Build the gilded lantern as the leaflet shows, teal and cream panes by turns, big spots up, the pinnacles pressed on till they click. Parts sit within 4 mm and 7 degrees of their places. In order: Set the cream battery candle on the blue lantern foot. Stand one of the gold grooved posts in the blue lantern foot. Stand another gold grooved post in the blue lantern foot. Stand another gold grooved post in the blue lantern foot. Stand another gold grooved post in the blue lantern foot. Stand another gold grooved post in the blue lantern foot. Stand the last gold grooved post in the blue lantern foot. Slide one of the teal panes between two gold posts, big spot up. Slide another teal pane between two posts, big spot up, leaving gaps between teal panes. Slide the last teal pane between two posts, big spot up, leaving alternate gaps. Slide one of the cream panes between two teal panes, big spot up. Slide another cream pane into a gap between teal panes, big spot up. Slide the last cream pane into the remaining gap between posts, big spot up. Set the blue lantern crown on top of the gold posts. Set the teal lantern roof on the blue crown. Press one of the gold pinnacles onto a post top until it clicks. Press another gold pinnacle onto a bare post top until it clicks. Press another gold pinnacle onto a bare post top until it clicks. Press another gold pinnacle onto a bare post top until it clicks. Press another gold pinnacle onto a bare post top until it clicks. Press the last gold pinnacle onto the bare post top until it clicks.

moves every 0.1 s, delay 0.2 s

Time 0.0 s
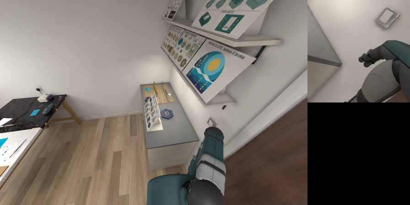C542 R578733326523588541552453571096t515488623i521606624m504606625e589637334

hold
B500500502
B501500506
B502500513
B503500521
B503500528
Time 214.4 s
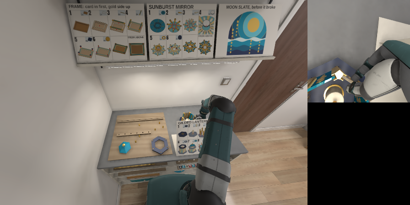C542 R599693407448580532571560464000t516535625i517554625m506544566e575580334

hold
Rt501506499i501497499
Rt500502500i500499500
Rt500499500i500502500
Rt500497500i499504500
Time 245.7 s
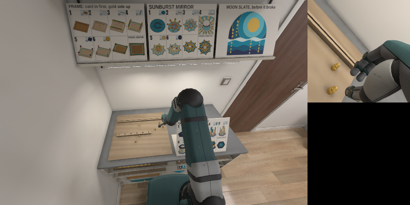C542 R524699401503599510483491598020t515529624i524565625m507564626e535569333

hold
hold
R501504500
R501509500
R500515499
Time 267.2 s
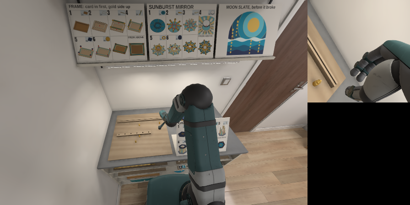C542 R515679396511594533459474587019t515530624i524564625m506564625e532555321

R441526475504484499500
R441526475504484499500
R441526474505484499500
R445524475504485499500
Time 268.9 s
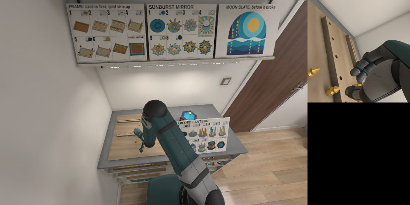C542 R468703375497588547424467556019t515530624i524564625m506564625e501578327

R501518500t500505500i500495500m500495500
R500512500
R500507500t500505500i500495500m500495500
R500503500t500503499i500498499m500499499
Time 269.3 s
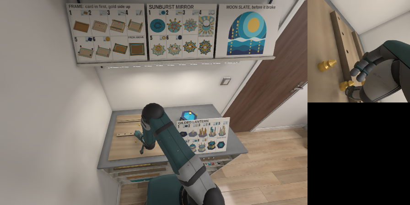C542 R468711375497588547424467556015t515532625i524562626m506562625e499585329

Rt501508497i500496498m500496498
Rt501512496i499495498m500494497
Rt501505499i500498500m500496499
hold
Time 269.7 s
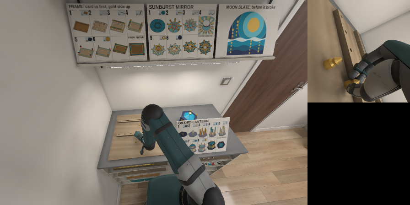C542 R468712375497588547424467556006t515537623i524557624m507559625e499586330

Rt500503499i500499500m499495498
Rt500505498i499497499m499494497
Rt500506498m499493497
Rt500507498i499497499
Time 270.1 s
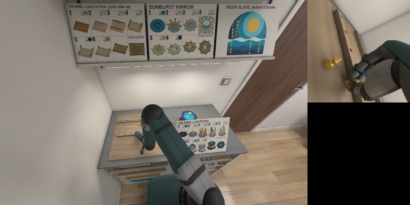C542 R468712375497588547424467556005t516538623i524556625m506559625e499586330

Rt500508498
R500499500
R500495500
R504489502500501500500
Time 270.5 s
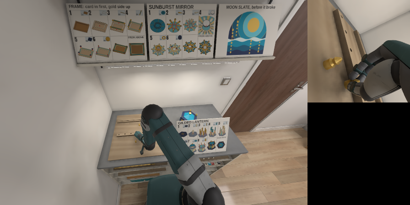C542 R468712375497588547424467556003t516539623i523555624m506558625e499586330

R511482506500503500500
R522476511500505500500
R534471517499508500500
R544469522499511499500
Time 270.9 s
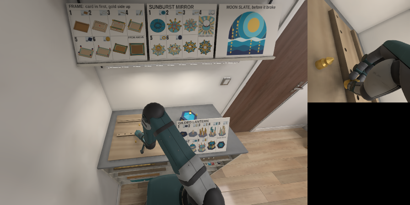C542 R471706377498588547426467558003t516539624i523555624m506558625e503579329

R550469525499512499500t499508497i500496499m500493497
R554470527499513499500t499510496m500492497
R555470527499513499500t499512496i499495498
R556470527499513499500m500491496
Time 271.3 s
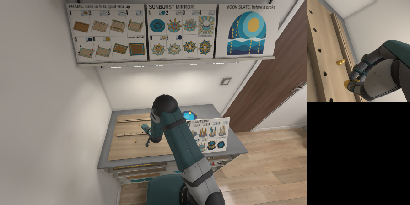C542 R489694386506589545435469569003t516539623i523554624m506558625e517567327

R556470527499513499500t499512496m500490496
R556470528499513499500
R556471528499512499500
R557474528499512499500
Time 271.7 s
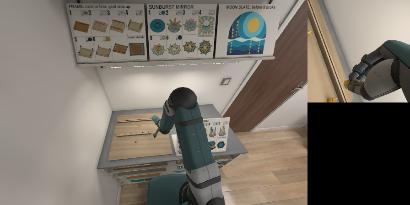C542 R512681397514590542449470581002t515539624i523553624m507558625e531557323

R558477528499512500500
R560483529499512500500
R561491529499512499500
R560501529499511499500
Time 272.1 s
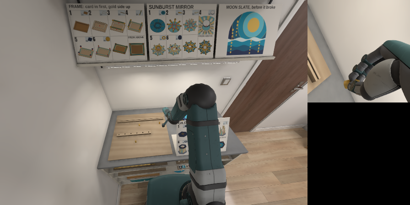C542 R536671408522590537464472589002t515539624i523553624m507558626e542554320

R559510529499511500500
R555517526499509500500
R547521522499508499500
R536520516500505499500
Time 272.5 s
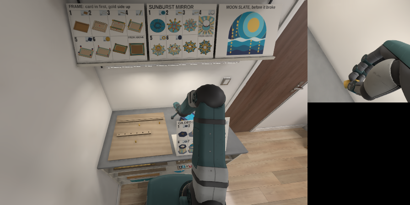C542 R560672420527591531479474594002t515539624i523553624m507558626e551560327

R523515510500504500500
R513509506
Rt498507497i500499500m499492496
hold
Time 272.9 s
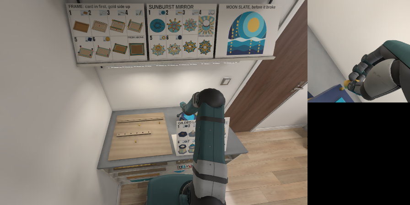C542 R573679426529591528486475596002t515539624i523553624m507558626e556567331

hold
R500502498502497496500t498508498
R499505498503495493500
R499506499502496494500
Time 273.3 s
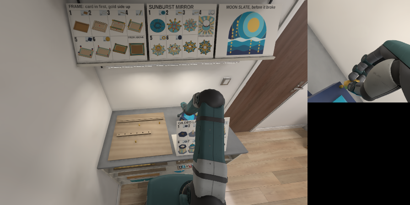C542 R574680426530591529486475596002t515538623i523553624m506558625e556568332

R500504500
R500503500
R500504500
Rt499510496m500491496
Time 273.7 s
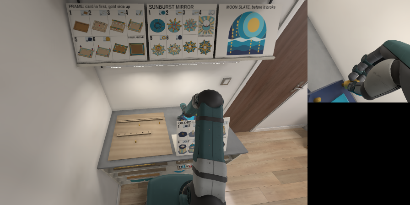C542 R574681426535588532479474594002t515538624i523553624m506558625e556569333

Rt499511496i499498499m500490496
Rt500512495i499497499m500489495
hold
Rm499490496
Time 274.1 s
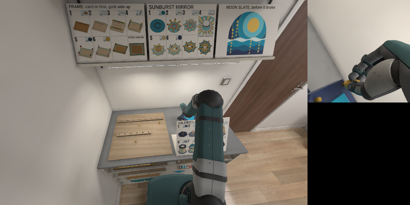C542 R574682426535588533479473594002t514539624i523553624m506558625e556569333

R499500499t499512496m499489495
R499495500t498507498i500500499m499491496
hold
hold
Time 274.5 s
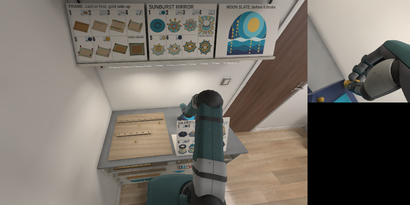C542 R574681426535588532479474594002t515539624i523553624m506558625e556569333

R500501500m500492496
R500502500
R500503500
R500503500
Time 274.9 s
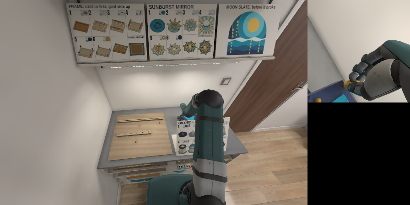C542 R574681426535588532479474594003t514538624i523553623m506558625e556569333

hold
hold
hold
R500502500t499509497i500500501
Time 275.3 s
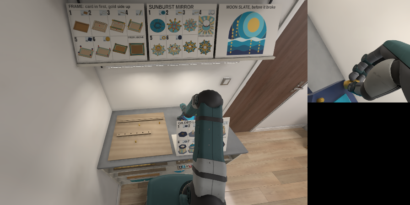C542 R574682426535588532479474594003t514538624i523553623m507558625e556569333

R501503500
R501504499
R500505499
R500507499t500511497i499497499m499490496
R500509499t500512496i499496498m499489495
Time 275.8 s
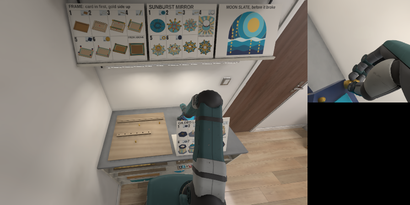C542 R574683426535588533480473594003t514538624i523554624m507558625e556570334

R501510498t500513495i499495498m499488495
R501511498m499489495
hold
R500511499t503514494m500489495
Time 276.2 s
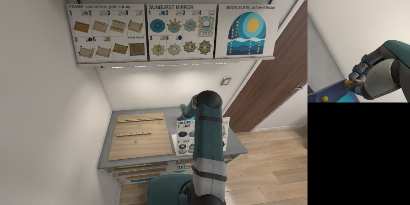C542 R574684426535588533479472594002t514540623i523554624m506559625e557571335

hold
hold
hold
hold
